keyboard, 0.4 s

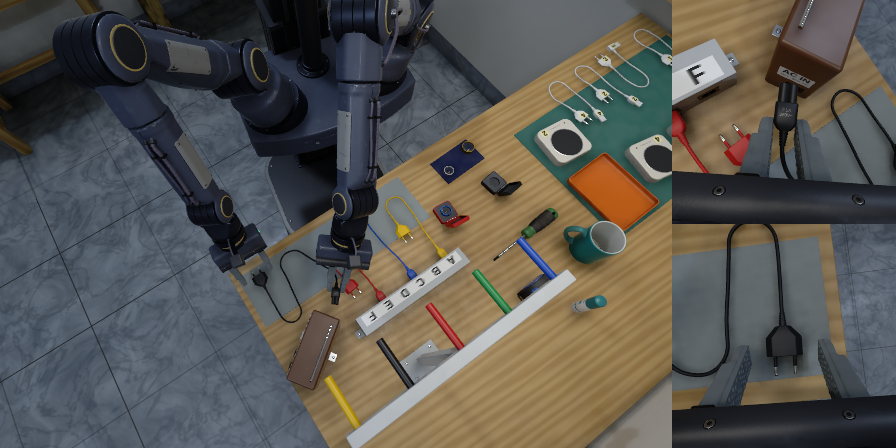R -215 900 217, 22 91 -36, -85 0 -53, 58. L -22 857 176, -18 81 -56, -98 -17 7, 18. Base. Camera 938, -2 94 35, 100 3 0

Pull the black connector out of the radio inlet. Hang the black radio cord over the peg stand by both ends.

R> d4 f18 s6 L> x18
